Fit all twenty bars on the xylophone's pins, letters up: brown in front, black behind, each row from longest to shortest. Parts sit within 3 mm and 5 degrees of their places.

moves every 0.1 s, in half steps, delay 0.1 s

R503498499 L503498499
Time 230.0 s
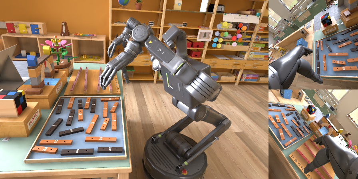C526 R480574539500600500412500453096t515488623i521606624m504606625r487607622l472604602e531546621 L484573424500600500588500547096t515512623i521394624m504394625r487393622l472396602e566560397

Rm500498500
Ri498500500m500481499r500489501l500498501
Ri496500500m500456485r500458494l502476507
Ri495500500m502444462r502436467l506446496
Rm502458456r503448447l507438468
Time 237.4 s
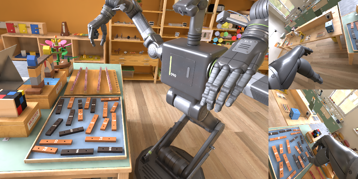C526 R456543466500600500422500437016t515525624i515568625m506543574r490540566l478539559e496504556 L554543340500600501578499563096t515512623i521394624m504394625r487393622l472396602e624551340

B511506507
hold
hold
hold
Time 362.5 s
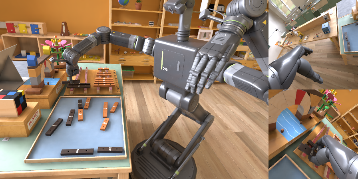C526 R402615522500600500466501594010t515528624i515563626m506544568r490541560l478540554e455547563 L550542365500600500576500564096t515512623i521394624m504394625r487393622l472396602e620551368

R487498620502508501500
R491496620502508501500
R494496619502508501500
R497496621499508502500
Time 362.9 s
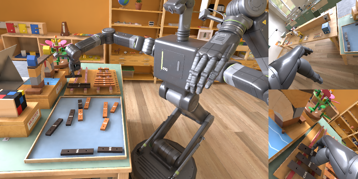C526 R400615546500600500470500595010t515528624i515563626m506544568r490541560l478540554e462551579 L550542365500600500576500564096t515512623i521394624m504394625r487393622l472396602e620551368

R500498620499510502500
R504498622500510500500
R505498620500510500500
R505502618502510501500
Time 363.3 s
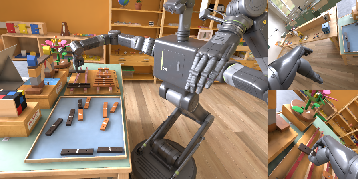C526 R400615570501600499476501597010t515528624i515563626m506544568r490541560l478540554e472555590 L550542365500600500576500564096t515512623i521394624m504394625r487393622l472396602e620551368

R507510614502510501500
R507522592502508501500
R505530569500506500500e522514515
R502530537e511510505
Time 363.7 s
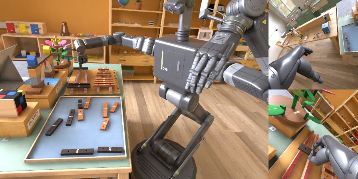C526 R401619591500600500482500598010t515528624i515563626m506544568r490541560l478540554e478558596 L550542365500600500576500564096t515512623i521394624m504394625r487393622l472396602e620551367

R502524514t499507499i501494499
hold
R503504499
hold
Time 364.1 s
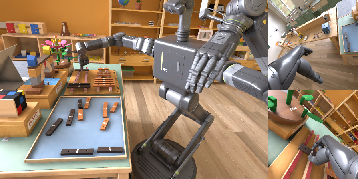C526 R401623595501600500483501599010t514528625i515563626m506544567r490541560l478540554e478559596 L550542365500600500576500564096t515512623i521394624m504394625r487393622l472396602e620552367

hold
R501496498
hold
Rt502506498
R500496496
R501496494
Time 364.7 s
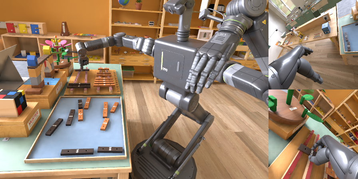C526 R401623595500600500483500599010t515528624i515563626m506544567r490541560l478540554e478559596 L550542365500600500576500564096t515512623i521394624m504394625r487393622l472396602e620552367

R502496496
hold
hold
R501500498
R501504498
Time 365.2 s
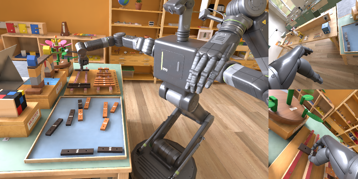C526 R401623594500600500483500599010t515528624i515563626m506544567r490541560l478540554e478559596 L550542365500600500576500564096t515512623i521394624m504394625r487393622l472396602e620552367

R501506498
R502508501
R502510501
R503512499
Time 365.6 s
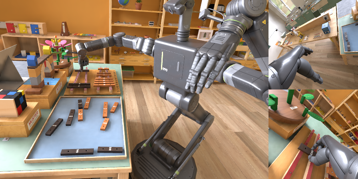C526 R401625594500600500483500599010t515528624i515563626m506544567r490541560l478540554e478559596 L550542365500600500576500564096t515512623i521394624m504394625r487393622l472396602e620552367

R501508498
hold
hold
hold
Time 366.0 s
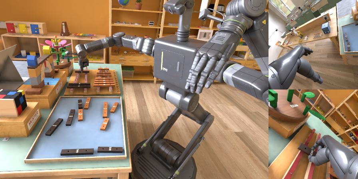C526 R401627594500600500483500599010t515528624i515563626m506544567r490541560l478540554e477558595 L550542365500600500576500564096t515512623i521394624m504394625r487393622l472396602e620552367

R501504498t500503500i500496499
R501512498t500501500i500499500
Rt500499500i500501500
Rt500499500i500502500
R503498499t500498500i500502500
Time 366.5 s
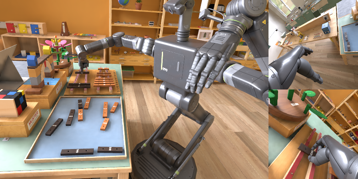C526 R401629594500600500483500599012t515527624i515564626m506544567r490541560l478540554e477558595 L550542365500600500576500564096t515512623i521394624m504394625r487393622l472396602e620552367

R503496499t500497500i499503500
R502486501t500496500i499504500
R502472496500498500500t500498500i500505499m500500502r500500502l500500502
R504450482499494502500t500501500i500503499l500499504
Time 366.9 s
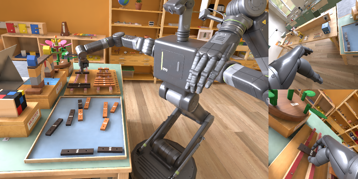C526 R401627594500600500483500599017t515523624i515568626m506544567r490541560l478540554e477558595 L550542365500600500576500564096t515512623i521394624m504394625r487393622l472396602e620552367

R505436462499490502500i500501499m500500502
R511440432500480500500m500500502r500500502l501499503
R515458405503472499500i500499500m500500502r500500502
R517478386500466500500m500500502r500500502
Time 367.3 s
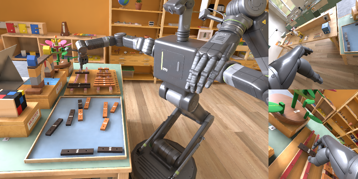C526 R402617585500600499473501596017t515525624i515570625m506544570r490541563l479539559e479558597 L550542365500600500576500564096t515512623i521394624m504394625r487393622l472396602e620552367

R517490382500464500500m500500502r500500502
R518498380500464500500m500500502r500500502
R518498380500466500500m500500502
R518498380498466499500m500500502
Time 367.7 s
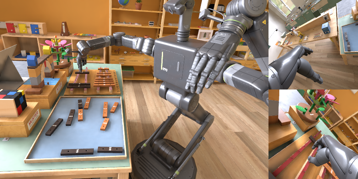C526 R405615561499600500451499587016t515525624i515569625m507544572r490541565l479539559e474557593 L550542365500600500576500564096t515512623i521394624m504394625r487393622l472396602e620552367

R519498383498464499500e464482465
R518498384498464499500e462478459
R519498383500464500500e456474452
R518500384500466500500e459478447
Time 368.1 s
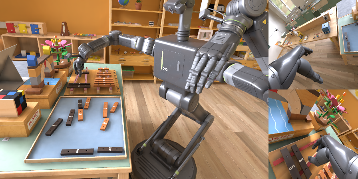C526 R409615538500600500431500573016t515525624i515569625m507543574r490541566l479539559e467553584 L550542365500600500576500564096t515512623i521394624m504394625r487393622l472396602e620551368

R517498382500464500500e458476440
R517496382498464499500
R519496383498464499500
R519498383498466499500
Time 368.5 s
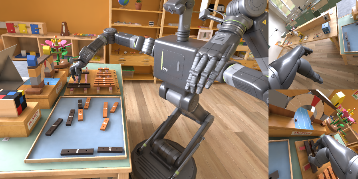C526 R412615514500600500415500553016t515525624i515569625m507543574r490541566l479539559e459548572 L550542365500600500576500564096t515512623i521394624m504394625r487393622l472396602e620551367

R518498384500466500500
R518498384500466500500
R519498383497464501500e475488419
R518498384497464501500e479488419
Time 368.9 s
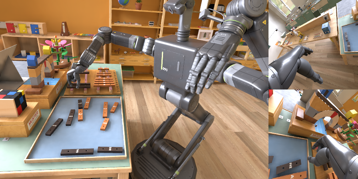C526 R416615491500600501405500532016t515525624i515569625m507544574r490541566l479539559e452546556 L550542365500600500576500564096t515512623i521394624m504394625r487393622l472396602e620551367

R518498384498464499500e483486419
R520504385500464500500
R520510385499466502500
R519530391497468501500
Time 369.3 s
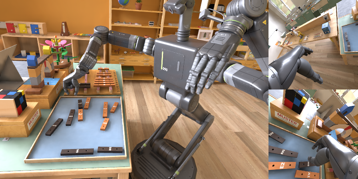C526 R419616467500600500400500508016t515525624i515569625m507544574r490541566l479539559e449545539 L550542365500600500576500564096t515512623i521394624m504394625r487393622l472396602e620551368

R515548405498472499500e496522425
R511562432498478499500e498526439
R506560461499486502500
R502546486
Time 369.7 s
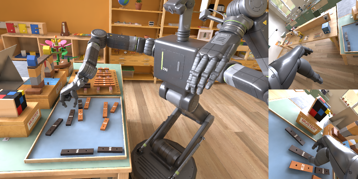C526 R422626450500600500401501490016t515525624i515569625m507544574r490541566l479539559e449550526 L550543365500600500576500564096t515512623i521394624m504394625r487393622l472396602e620552367

R502528496
R501512503498500499500
R501504503
hold
